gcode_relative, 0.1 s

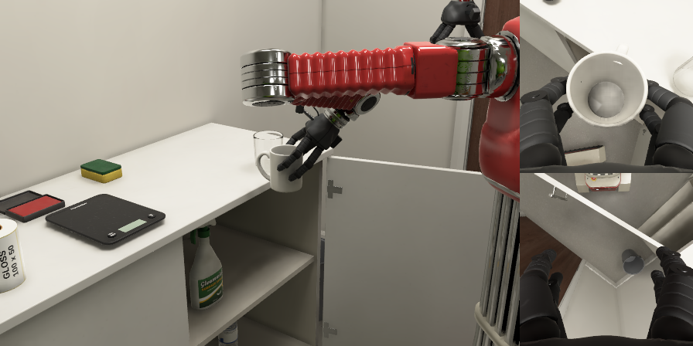R 506 19 639, 0 0 -100, 0 100 0, 126, tips 18 -74 147, 18 74 147, -18 74 147, -18 -74 147. L 321 511 438, 11 68 -72, 99 -16 0, 66, tips 19 42 146, 18 -40 146, -18 -41 146, -18 41 146. Camera -982 765 927, 92 -13 -36, -15 -99 -2

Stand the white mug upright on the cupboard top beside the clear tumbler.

T2 G91 G1 X5.4 Y21.7 Z7.0 A0.0 B0.0 C0.0 S52.0
